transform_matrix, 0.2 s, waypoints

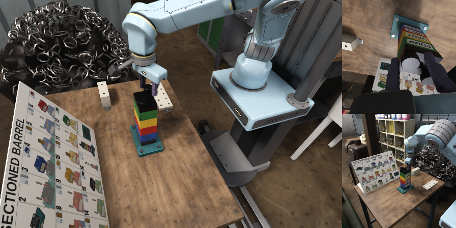R 563 84 224, 0 -1 -100, -47 88 -1, 41. Base. Camera 707 621 667, -29 -63 -72, -93 35 7
matrix: -0.885 -0.466 0.002 0.563 -0.466 0.885 -0.005 0.084 0.001 -0.005 -1.000 0.224; gripper: 0.041
base: 0.000 0.000 0.000

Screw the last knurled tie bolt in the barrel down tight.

matrix: -0.555 -0.832 0.004 0.570 -0.832 0.555 -0.004 0.090 0.001 -0.005 -1.000 0.224
